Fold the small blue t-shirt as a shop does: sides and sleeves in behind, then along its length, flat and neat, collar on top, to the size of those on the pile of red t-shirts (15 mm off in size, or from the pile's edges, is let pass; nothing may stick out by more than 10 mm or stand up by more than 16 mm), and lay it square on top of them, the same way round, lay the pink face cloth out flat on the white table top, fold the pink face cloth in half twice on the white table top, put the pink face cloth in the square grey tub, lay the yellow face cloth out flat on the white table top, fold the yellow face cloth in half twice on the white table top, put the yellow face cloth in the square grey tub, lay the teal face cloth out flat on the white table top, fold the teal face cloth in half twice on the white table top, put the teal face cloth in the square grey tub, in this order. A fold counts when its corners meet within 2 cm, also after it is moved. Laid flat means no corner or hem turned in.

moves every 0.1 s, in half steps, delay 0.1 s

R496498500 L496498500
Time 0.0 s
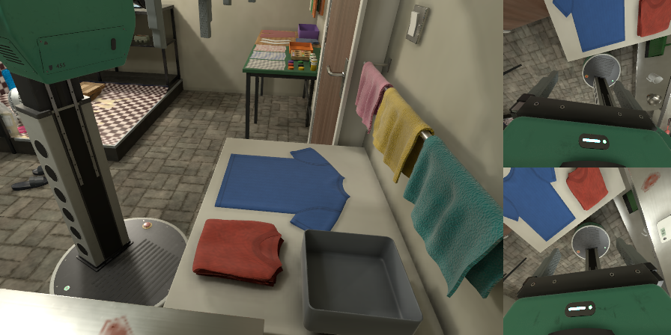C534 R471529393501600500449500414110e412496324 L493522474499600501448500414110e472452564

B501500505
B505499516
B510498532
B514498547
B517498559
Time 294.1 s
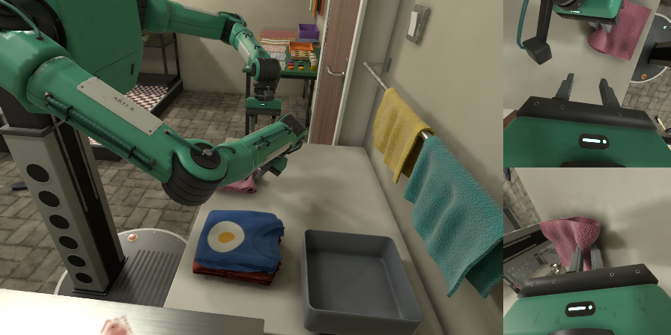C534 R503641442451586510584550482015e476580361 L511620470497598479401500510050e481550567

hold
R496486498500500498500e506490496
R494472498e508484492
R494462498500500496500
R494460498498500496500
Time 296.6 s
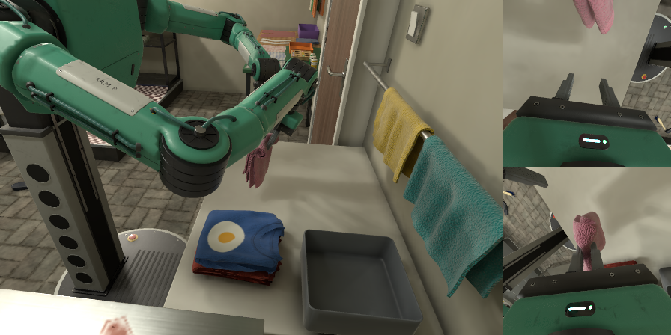C534 R512604432469594515584535459014e480562345 L511620470497598479401500510050e481551567

hold
hold
hold
hold
hold
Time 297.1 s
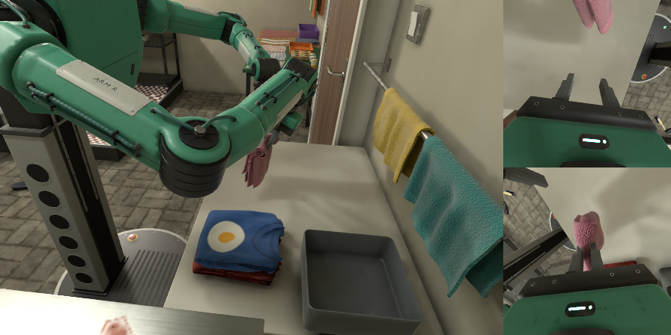C534 R512604432469594515584535459014e480562345 L511620470497598479401500510050e481551567

hold
hold
hold
hold
hold
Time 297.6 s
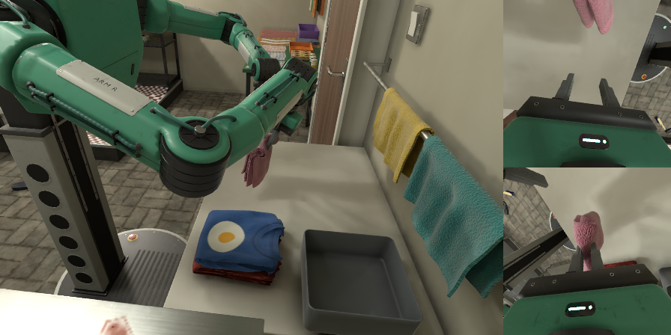C534 R512604432469594515584535459014e480562345 L511620470497598479401500510050e481551567

hold
hold
hold
hold
hold
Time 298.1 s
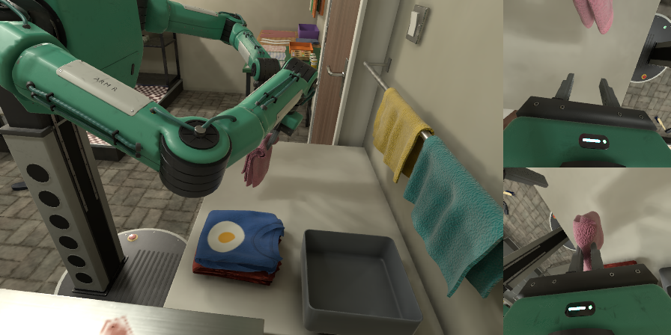C534 R512604432469594515584535459014e480562345 L511620470497598479401500510050e481551567

hold
hold
hold
R508492490498506498500
R519486477498512498500
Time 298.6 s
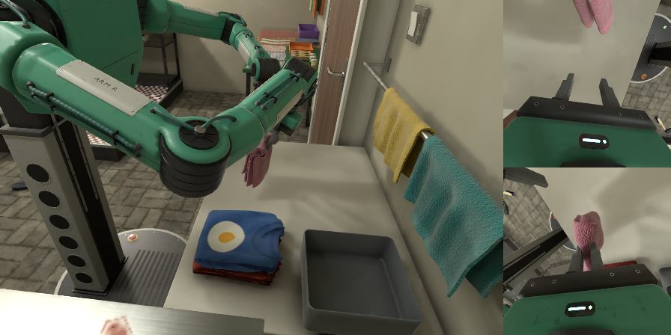C534 R512604432469594515584535459014e480562345 L511620470497598479401500510050e481551567

R527480469500518500500
R528480465500520500500
R532478461500520500500
R534478458500522500500
R536478454500524498500
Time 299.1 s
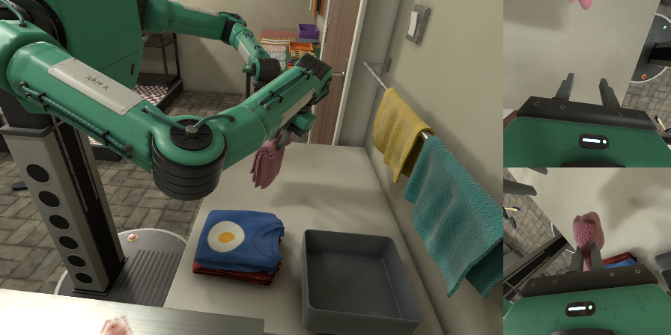C534 R520599423471594519577535446014e478559340 L511620470497598479401500510050e481551567

R538480450500526498500
R538480446500528500500
R538482444500528500500
R539484442498528500500e493482476
R539488440498528500500e491484476
